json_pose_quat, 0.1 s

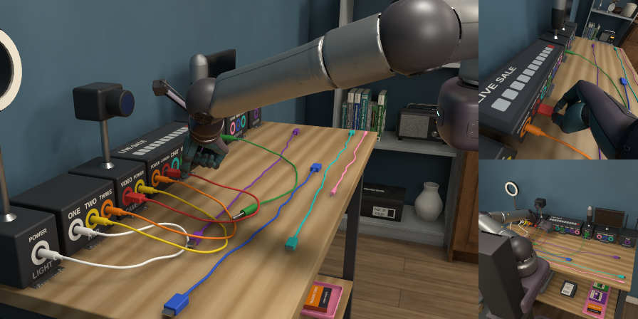R 625 135 846, 45 -1 -89, -2 -100 0, 0, tips 14 38 123, 16 54 126, 6 44 69, -10 40 61, -21 40 55. Base. Camera 184 998 1196, 33 -89 -32, -94 -35 0
{"arm": {"position": [0.625, 0.135, 0.846], "rotation": [0.001, 0.973, -0.012, 0.231], "gripper": 0.000, "thumb": [0.014, 0.038, 0.123], "index": [0.016, 0.054, 0.126], "middle": [0.006, 0.044, 0.069], "ring": [-0.010, 0.040, 0.061], "little": [-0.021, 0.040, 0.055]}, "base": [0.000, 0.000, 0.000]}

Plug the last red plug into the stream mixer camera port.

{"arm": {"position": [0.633, 0.137, 0.846], "rotation": [0.005, 0.972, -0.006, 0.235], "thumb": [0.019, 0.063, 0.112], "index": [0.022, 0.025, 0.110], "middle": [0.006, 0.044, 0.066], "ring": [-0.010, 0.040, 0.058], "little": [-0.021, 0.040, 0.054]}}
